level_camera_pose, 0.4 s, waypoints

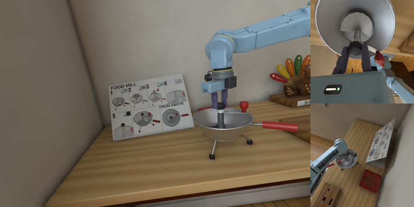R 221 173 492, -1 100 1, 92 0 39, 31. Camera 338, -4 26 96, 99 17 0
R555543373499600501592500539031

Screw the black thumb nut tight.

R555544370500600501595500468020
